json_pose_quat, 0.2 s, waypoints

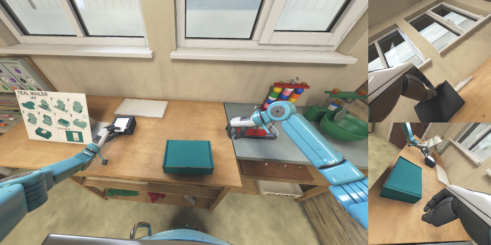R 497 -211 160, 0 0 -100, 48 88 0, 5, tips 15 37 125, 21 57 125, 4 57 125. L 577 419 74, 82 -27 -50, -47 16 -87, 0, tips 15 -41 125, 16 -59 126, 6 -44 74. Base. Head 3 45. Camera 117 4 625, 71 4 -71, 5 -100 0
{"right": {"position": [0.497, -0.211, 0.160], "rotation": [0.001, -0.250, -0.968, 0.001], "gripper": 0.005, "thumb": [0.015, 0.037, 0.125], "index": [0.021, 0.057, 0.125], "middle": [0.004, 0.057, 0.125]}, "left": {"position": [0.577, 0.419, 0.074], "rotation": [0.293, -0.506, 0.703, -0.406], "gripper": 0.000, "thumb": [0.015, -0.041, 0.125], "index": [0.016, -0.059, 0.126], "middle": [0.006, -0.044, 0.074]}, "base": [0.000, 0.000, 0.000], "head": [0.053, 0.787]}

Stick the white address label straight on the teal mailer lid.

{"right": {"rotation": [0.000, -0.252, -0.968, 0.002]}, "left": {"position": [0.577, 0.419, 0.075], "rotation": [0.293, -0.505, 0.703, -0.406], "thumb": [0.016, -0.046, 0.122], "index": [0.018, -0.048, 0.123], "middle": [0.006, -0.044, 0.071]}}
